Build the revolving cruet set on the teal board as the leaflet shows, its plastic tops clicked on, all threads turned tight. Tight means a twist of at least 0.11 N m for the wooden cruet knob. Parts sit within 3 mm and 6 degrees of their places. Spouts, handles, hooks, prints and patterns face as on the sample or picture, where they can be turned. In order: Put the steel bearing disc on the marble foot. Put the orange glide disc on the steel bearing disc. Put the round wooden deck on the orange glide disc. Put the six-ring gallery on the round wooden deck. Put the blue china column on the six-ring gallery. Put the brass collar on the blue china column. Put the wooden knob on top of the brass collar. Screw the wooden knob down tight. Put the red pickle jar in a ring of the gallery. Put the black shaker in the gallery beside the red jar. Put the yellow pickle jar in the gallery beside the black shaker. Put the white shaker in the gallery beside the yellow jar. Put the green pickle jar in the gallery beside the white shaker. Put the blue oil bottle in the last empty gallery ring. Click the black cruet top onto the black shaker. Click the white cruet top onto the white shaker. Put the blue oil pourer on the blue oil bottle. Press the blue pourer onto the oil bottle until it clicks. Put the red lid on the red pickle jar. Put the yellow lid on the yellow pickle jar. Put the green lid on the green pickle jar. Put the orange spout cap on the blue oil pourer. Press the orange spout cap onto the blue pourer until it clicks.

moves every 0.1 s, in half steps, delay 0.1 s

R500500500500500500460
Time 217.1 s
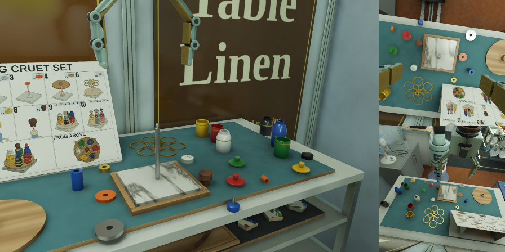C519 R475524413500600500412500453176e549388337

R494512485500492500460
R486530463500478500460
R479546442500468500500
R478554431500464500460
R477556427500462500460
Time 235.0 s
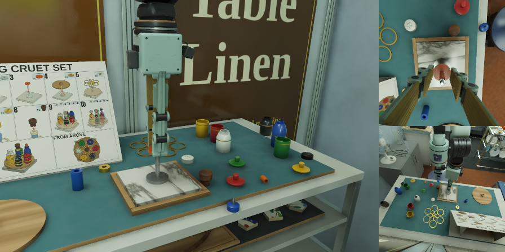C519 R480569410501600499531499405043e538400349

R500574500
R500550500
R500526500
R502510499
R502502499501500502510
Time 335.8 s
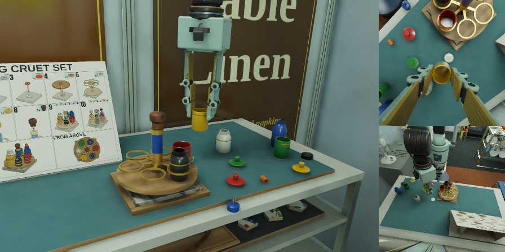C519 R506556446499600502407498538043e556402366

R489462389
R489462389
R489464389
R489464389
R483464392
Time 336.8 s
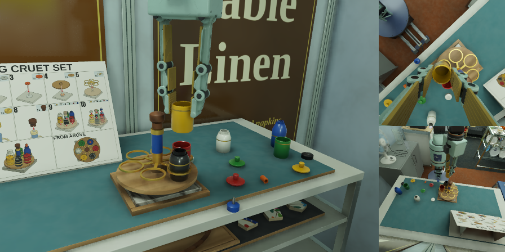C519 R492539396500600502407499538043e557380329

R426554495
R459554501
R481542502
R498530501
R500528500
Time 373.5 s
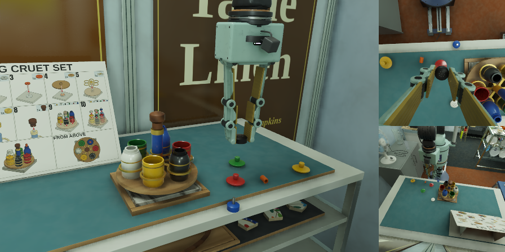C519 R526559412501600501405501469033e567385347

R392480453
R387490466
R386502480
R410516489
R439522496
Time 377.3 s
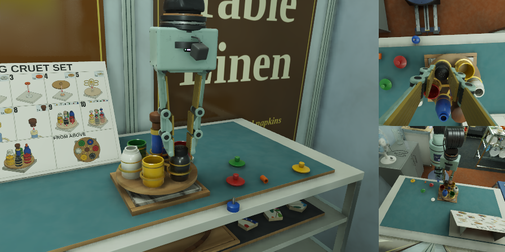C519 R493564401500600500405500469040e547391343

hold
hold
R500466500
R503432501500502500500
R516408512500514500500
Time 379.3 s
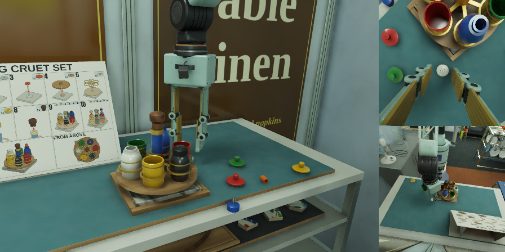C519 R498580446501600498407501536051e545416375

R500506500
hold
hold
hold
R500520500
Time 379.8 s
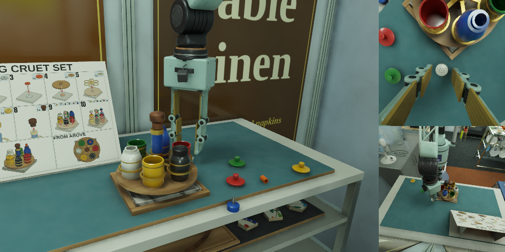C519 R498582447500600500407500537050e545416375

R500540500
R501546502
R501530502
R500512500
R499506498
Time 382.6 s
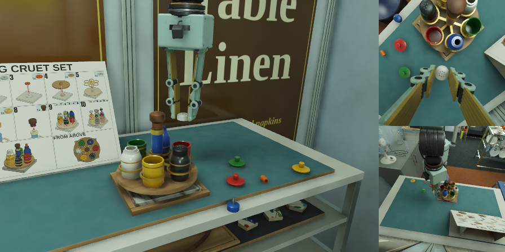C519 R493554441500600501407499537033e549403362

R447432429
R442446423
R440454417
R436464414
R434470415
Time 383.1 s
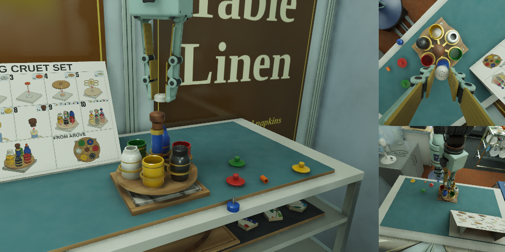C519 R478537419500600501407500538033e546392344

R434486415
R441502421
R459520446
R482532475
R497536497
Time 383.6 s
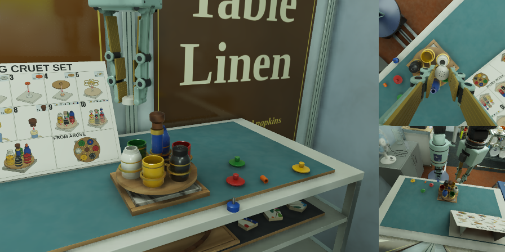C519 R466537403501600501407501537033e541391335

R501532502
R501528502
R500530500
R500528500
R500528500
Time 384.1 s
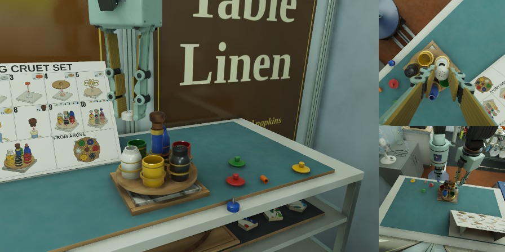C519 R466545403500600500407500537033e538394338

R502526499
R500528500
R500528500
R500528500
R500528500
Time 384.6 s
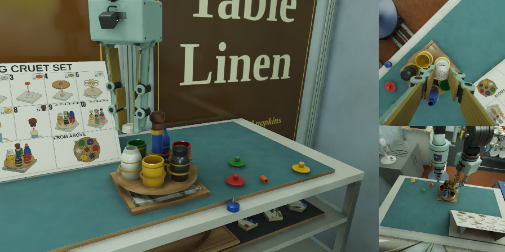C519 R466553403500600500407500537033e536396340

R500526500
R500524500
R500522500
R500516500
R500510500
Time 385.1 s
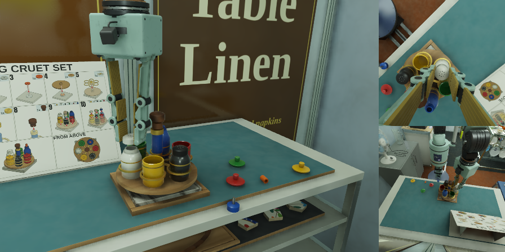C519 R466559403500600500407500537033e534399342

hold
hold
R500508500
R500516500
R500522500
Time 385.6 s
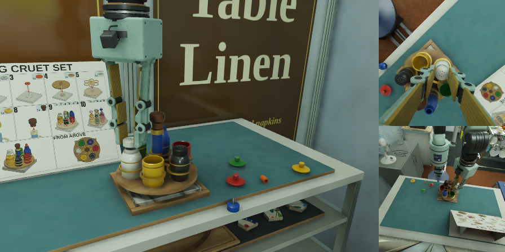C519 R466561403500600500407500537033e533399343

R500518500
R498516501
R498516501
R498518501
R500522500
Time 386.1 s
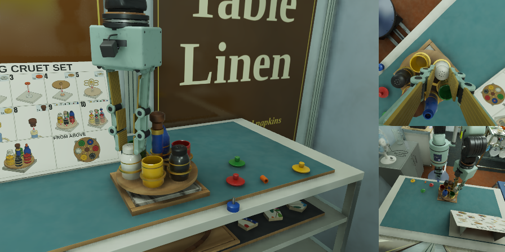C519 R466564403500600500407500537033e531401344

R499522503
R501520502
hold
hold
R503512501
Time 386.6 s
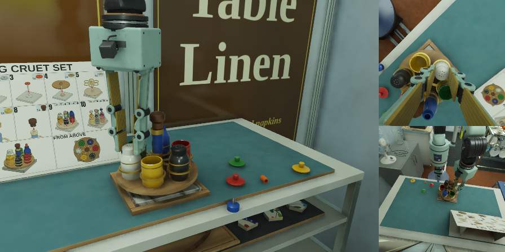C519 R465564403500600500407500538033e531402344

R503502501
R504494500
R504488500
R502488499
hold
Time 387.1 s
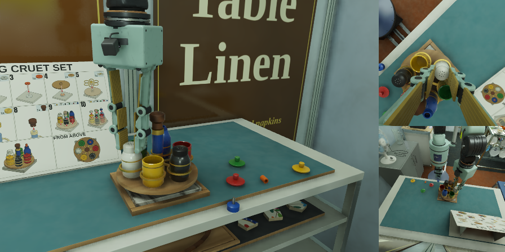C519 R466562403500600500407500537033e532400344

hold
hold
R498504501
R497508499
R497508499
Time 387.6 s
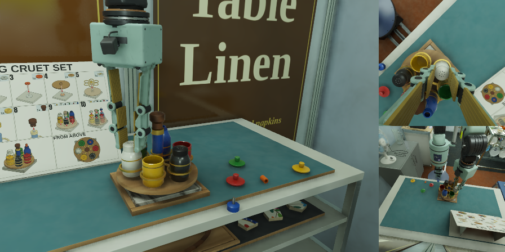C519 R466563403500600500407500537033e532401344

R499504498500500500510
hold
hold
hold
hold
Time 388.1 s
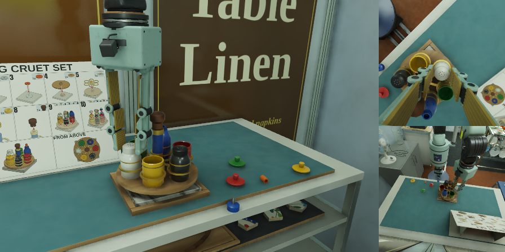C519 R465564403500600500407500537043e532401344

hold
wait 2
R500468500
R502434499500498500500
R513410490500486500500
R530420478500474500500
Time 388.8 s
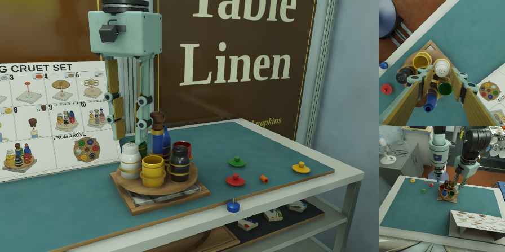C519 R466555402500600500407500536043e534398342

R555446461500468500500
R578472448500468500500
R591502449499466498500
R597522462497464497493
R600538478497468497500
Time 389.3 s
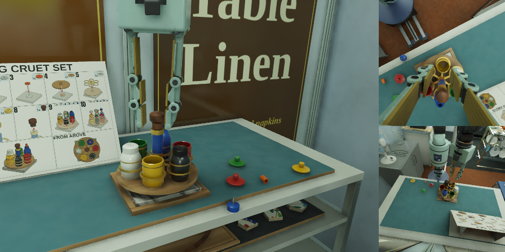C519 R483546392499600501400499508043e548385331

R603546490497472497500
R601552497498474496500
R597556503498474496500
R592562506500472496500
R585570504501470497500
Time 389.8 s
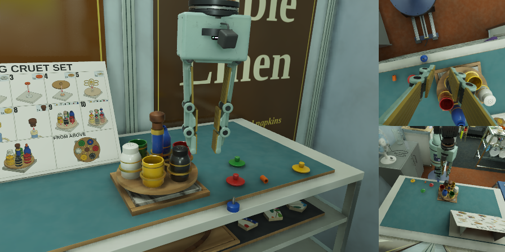C519 R508559391499600500402499482037e557382334

R572580501501466497500
R560586502501466497500
R536574502501470497500
R517554499501478497500
R504530498
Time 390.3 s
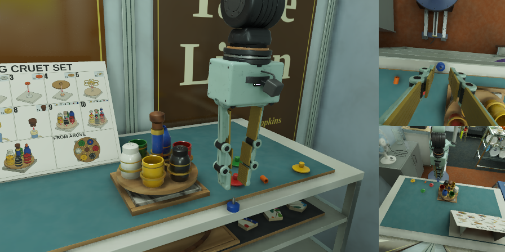C519 R523578392499600499410499456037e557389347

R500514500501496497500
hold
R500500500
hold
hold
R500528500
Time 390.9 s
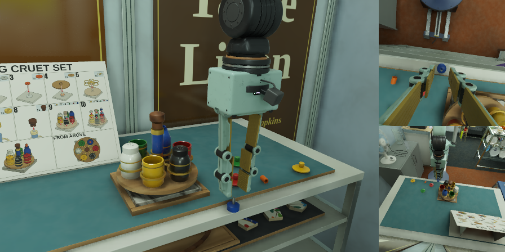C519 R524581392500600500412500453037e555391349

R501554502
R499564503
R500544500
R500520500
R500508500
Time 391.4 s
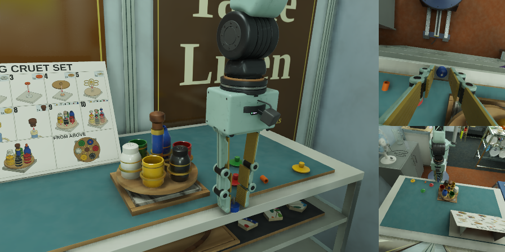C519 R524592392500600499412500453036e550398356

hold
R500500500500500500484
hold
hold
hold
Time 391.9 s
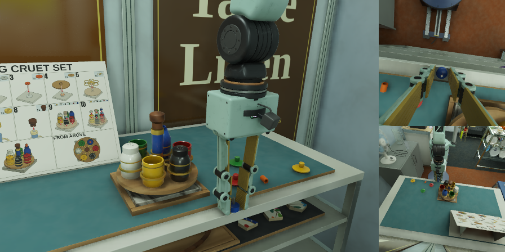C519 R524593392500600500412500453030e550399357

hold
hold
R500500500500500500493
R500500500500500500504
hold
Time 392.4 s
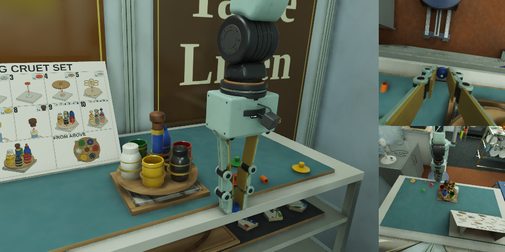C519 R524593392500600500412500453026e550399357

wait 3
R500468500
R498436501
R494408511
R484408529
R475412548
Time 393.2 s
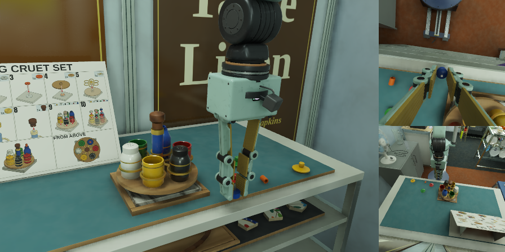C519 R523582393500600501412500453026e555392350

R466420563
R460430572
R458432578
R456436580
R455440581
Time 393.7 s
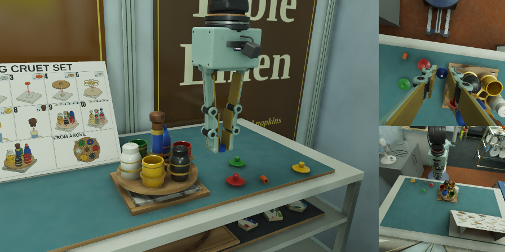C519 R513559410501600499412500453026e559388347

R447444578
R439446570
R420458552
R407476532
R400504511
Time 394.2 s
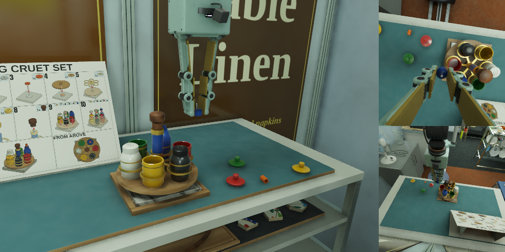C519 R500547425501600498412500453026e555392350

R405526498
R433540497
R466542497
R491530500
R497516499
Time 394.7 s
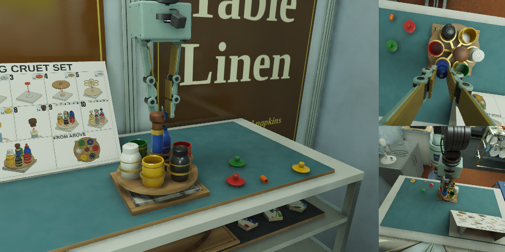C519 R481552426502600499412501453026e543400353

R500504500
hold
hold
R502508499
R502518499
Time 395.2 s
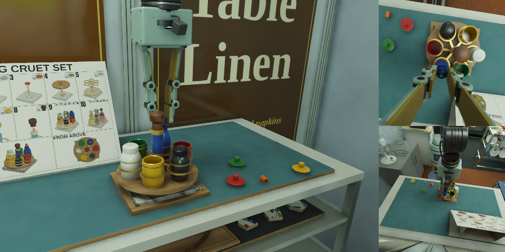C519 R481554426500600500412500453026e543400354

R503522501
R500518500
R500516500
R498516501
R499518503
